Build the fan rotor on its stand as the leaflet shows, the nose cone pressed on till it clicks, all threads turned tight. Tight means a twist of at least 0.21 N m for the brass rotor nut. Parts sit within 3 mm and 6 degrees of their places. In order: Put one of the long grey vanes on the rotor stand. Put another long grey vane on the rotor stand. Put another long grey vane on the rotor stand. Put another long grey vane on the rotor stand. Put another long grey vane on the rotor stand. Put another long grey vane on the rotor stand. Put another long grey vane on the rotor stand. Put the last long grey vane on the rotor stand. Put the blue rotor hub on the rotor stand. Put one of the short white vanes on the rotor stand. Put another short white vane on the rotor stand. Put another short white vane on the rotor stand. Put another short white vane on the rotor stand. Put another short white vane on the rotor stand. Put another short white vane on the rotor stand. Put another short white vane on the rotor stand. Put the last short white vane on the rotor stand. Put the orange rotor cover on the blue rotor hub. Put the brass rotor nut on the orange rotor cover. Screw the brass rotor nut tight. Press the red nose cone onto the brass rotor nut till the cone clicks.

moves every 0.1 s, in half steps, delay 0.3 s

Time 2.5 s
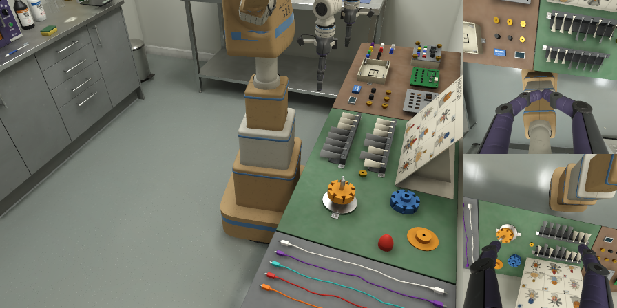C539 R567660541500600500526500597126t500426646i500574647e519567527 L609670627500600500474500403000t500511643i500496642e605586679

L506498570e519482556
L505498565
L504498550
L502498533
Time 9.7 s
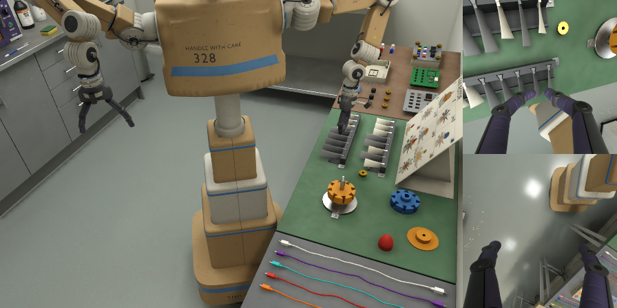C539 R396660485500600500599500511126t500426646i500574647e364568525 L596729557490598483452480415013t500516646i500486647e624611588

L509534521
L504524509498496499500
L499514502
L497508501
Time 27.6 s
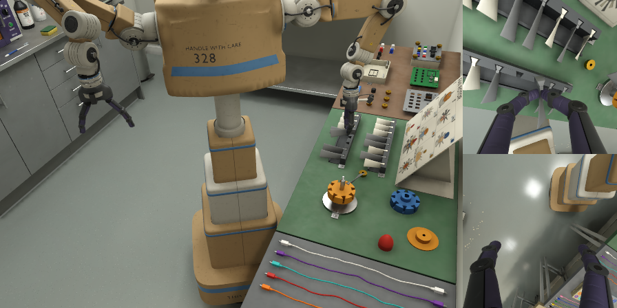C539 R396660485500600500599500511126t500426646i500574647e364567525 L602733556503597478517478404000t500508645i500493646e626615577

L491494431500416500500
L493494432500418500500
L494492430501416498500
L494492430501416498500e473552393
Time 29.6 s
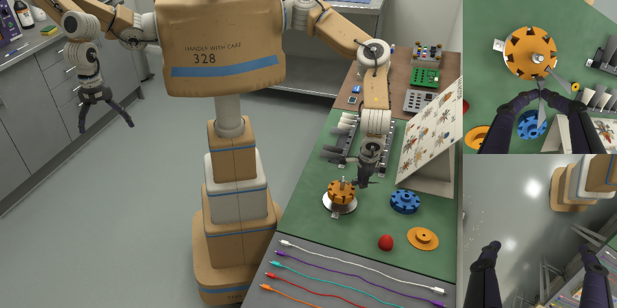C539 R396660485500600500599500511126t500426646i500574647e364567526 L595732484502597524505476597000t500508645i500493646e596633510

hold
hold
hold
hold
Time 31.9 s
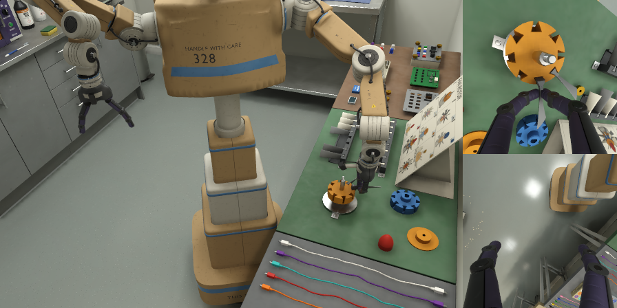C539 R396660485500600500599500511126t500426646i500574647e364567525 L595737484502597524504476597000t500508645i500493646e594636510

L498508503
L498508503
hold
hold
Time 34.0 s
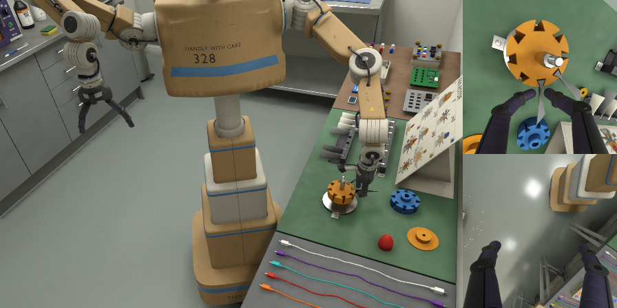C539 R396660485500600500599500511126t500426646i500574647e364567525 L595738483503597524504476597013t500515646i500486646e592637509

L509462558499560497500e547450527
L509474577499574497500e551462540
L511486591499586497500e550478549
L513492599499594497500e554490563
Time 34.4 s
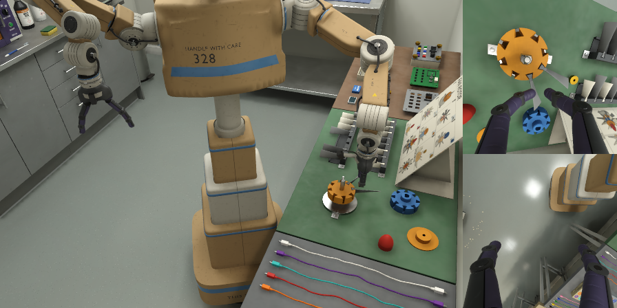C539 R396660485500600500599500511126t500426646i500574647e364568526 L596727489511597521530477593013t500515646i500485646e604625515

L513496599498596499500
L514498605497598501500
L512500596497592501500e555506614
L512500589497584501500e547506632
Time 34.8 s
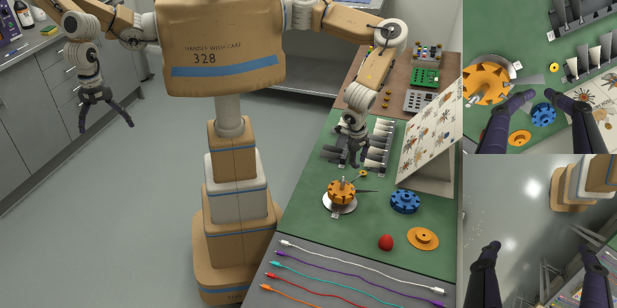C539 R396660485500600500599500511126t500426646i500574647e364568525 L599725507523597508580476556013t500515646i500485646e616622529

L512498580496576500500
L510498572497570501500
L511498570497568501500
R499498502 L512498569496568502500e494454625
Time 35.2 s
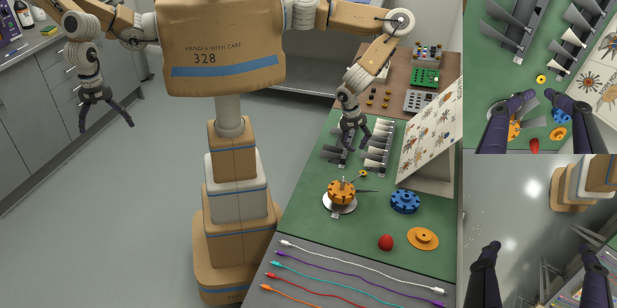C539 R396660485500600500599500511126t500426646i500574647e364568525 L601725525523597492597477503013t500515646i500485646e624623549

L515502575495576504500e487442596
L519506580495584504500e487442559
L520512587494592503500e490458529
L519520591495596504500e498478499
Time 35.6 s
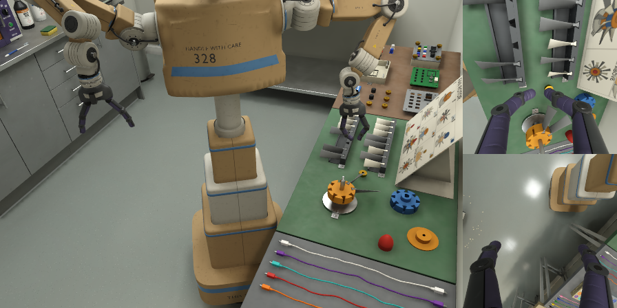C539 R396660485500600500599500511126t500426646i500574647e364567525 L603725540515597481587478455013t500515646i500485646e626616579

L518528593497596505500e506498478
L517534592497594505500e509524464
L512538580500584504500e509538468
L507540568501572503500e508548474
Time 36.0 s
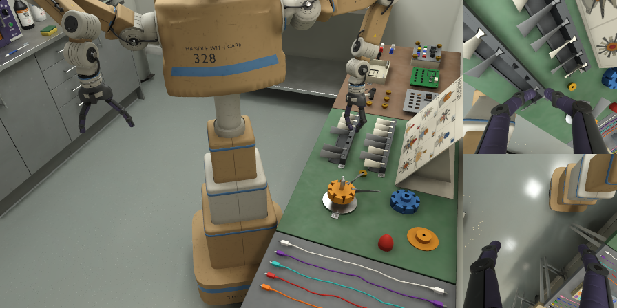C539 R396660485500600500599500511126t500426646i500574647e364567525 L607729561494597475533478408013t500515646i500485646e625607584

L502540554501556503500
L498538536501538503500
L495534520500524500500
L493532508
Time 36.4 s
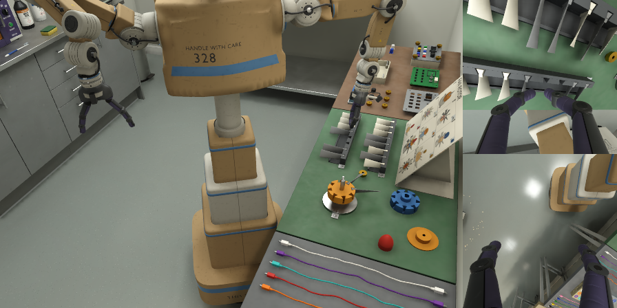C539 R396660485500600500599500511126t500426646i500574647e364567525 L609737576479596482482478404013t500515646i500485646e626614579

L492526502501502498500
L493522501
L494514499
L496508500
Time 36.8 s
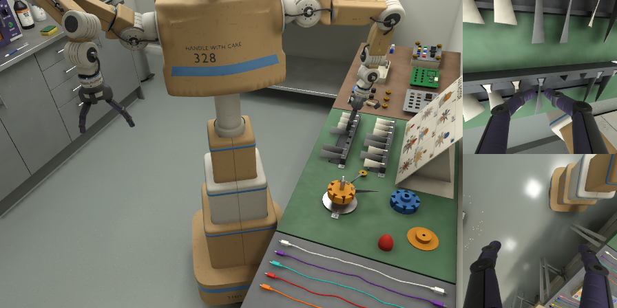C539 R396660485500600500599500511126t500426646i500574647e364567525 L609745581475596486464477410013t500515646i500485646e626623576

L497504501
hold
L499498502
Li500498501
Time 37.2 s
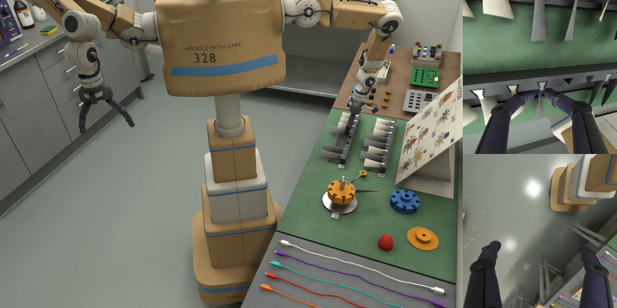C539 R396660485500600500599500511126t500426646i500574647e364567525 L608749581475596486463478410013t500515646i500486646e625627575

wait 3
L497498501
Li500498500
hold
Li500499500
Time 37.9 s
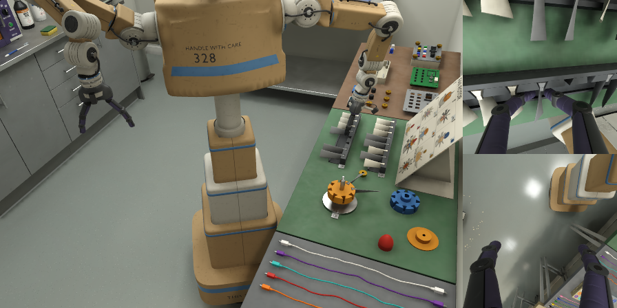C539 R396660485500600500599500511126t500426646i500574647e364567525 L607749581475596487464478410013t500515646i500485647e625628575

hold
Lt500496500i500504500
Li500505500
Lt500496500i500505500
Lt500496500i500505500
Lt500496500i500505500
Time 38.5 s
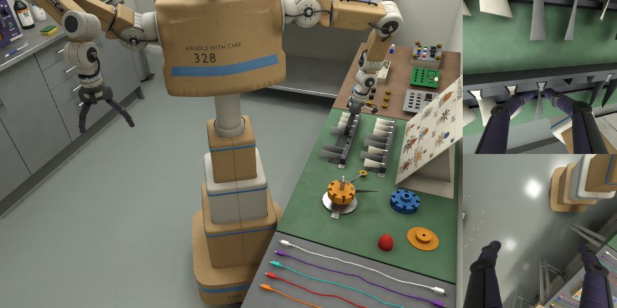C539 R396660485500600500599500511126t500426646i500574647e364567525 L607749581475596487464478410013t500515646i500485647e625628575

Lt500496500i500505500
Lt500495498i500509496
Lt500486493i500522488
Lt500478487i500533478
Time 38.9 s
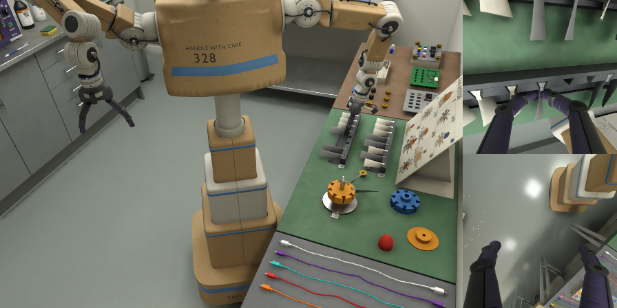C539 R396660485500600500599500511126t500426646i500574647e364567525 L607749581475596487464478410002t500509646i500491647e625628575

Lt500477486i500534477
L499496502t500476486i500535477
L499492502
L499486502
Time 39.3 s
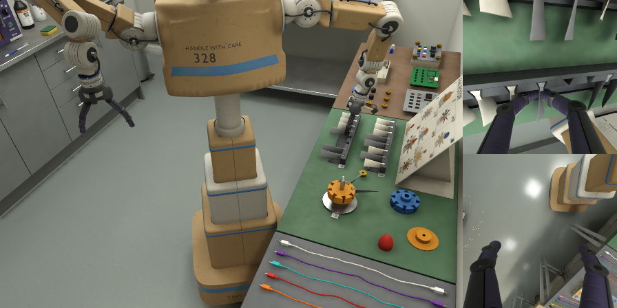C539 R396660485500600500599500511126t500426646i500574647e364567525 L607749580475596486464478410000t500508646i500492646e625628575

L499478502
L499468502
L498456496500496500500
L495446488500490500500
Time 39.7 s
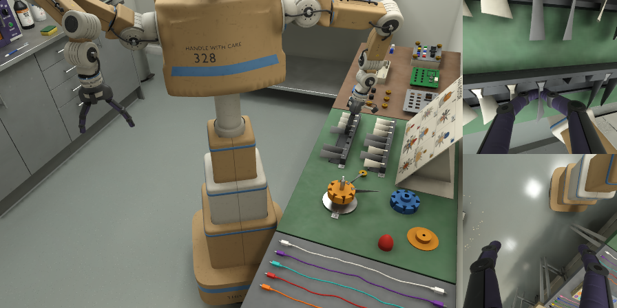C539 R396660485500600500599500511126t500426646i500574647e364567525 L607748580475596486464478410000t500507645i500493646e626626575

L494438474499480502500
L491436456499468502500
L485436437499452502500e494438510
L484440419500440500500e491448511
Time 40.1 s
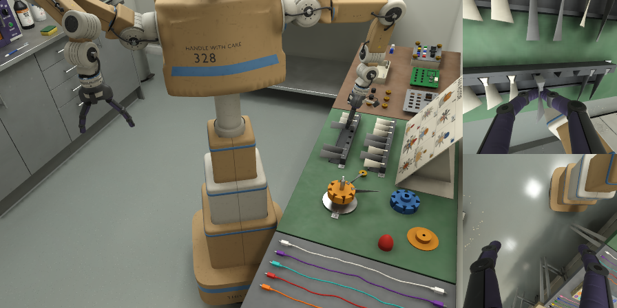C539 R396660485500600500599500511126t500426646i500574647e364567525 L607739579476596486467478408000t500507645i500493646e626617578

L479446403500428500500
L477452390497418501500
L475462385499412502500
L475472382499412502500
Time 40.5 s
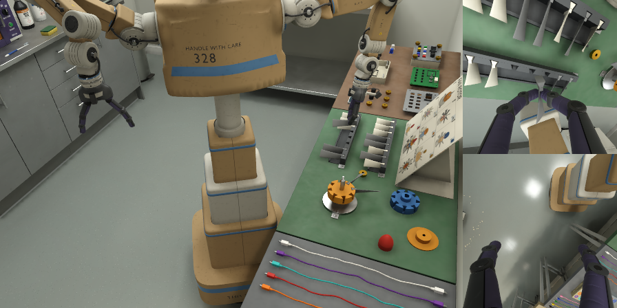C539 R396660485500600500599500511126t500426646i500574647e364567525 L605725563484596478506478403000t500507645i500493646e624601582

L475482389500416500500
L479492399500422500500
L479496403500426500500
L480496401500426500500
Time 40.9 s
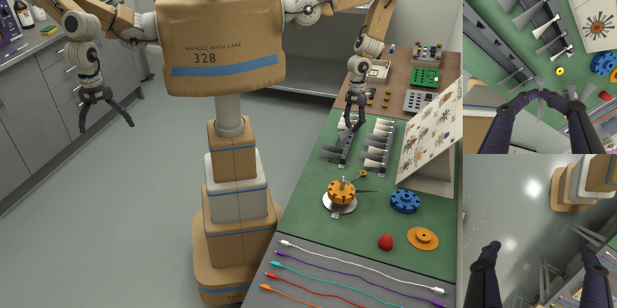C539 R396660485500600500599500511126t500426646i500574647e364567525 L600718537500596472563478426000t500507645i500493646e626606579

L483498403499428497500
L484498406499430497500e462582357
L484498415501434498500e452530353
L484500419504436498500e445492354
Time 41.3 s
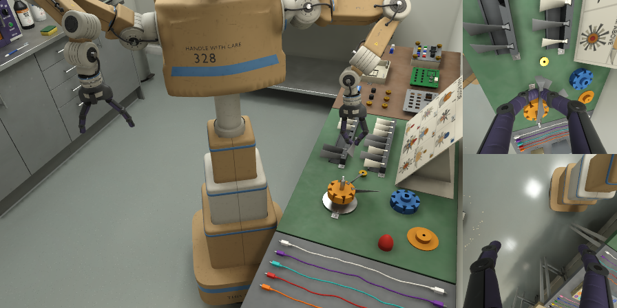C539 R396660485500600500599500511126t500426646i500574647e364567525 L597717518512596474590478463000t500507645i500493646e627623566

L483506408504428498500e430478355
L483512401501422498500e417478370
L482522405501428498500e412484391
L484534422501440498500e413494414
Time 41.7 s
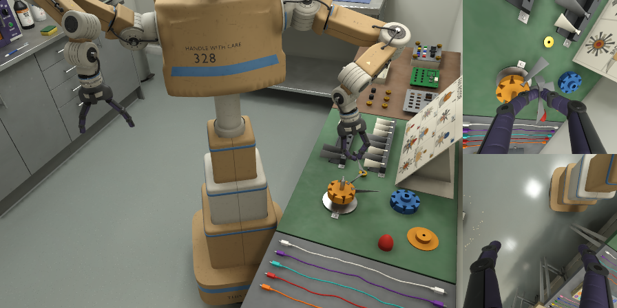C539 R396660485500600500599500511126t500426646i500574647e364567525 L594717498524596483597478511000t500507645i500493646e618632536

L491544447498456499500e426504440
L495546468497470501500e445518464
L499542486497484501500
L501534498498494499500
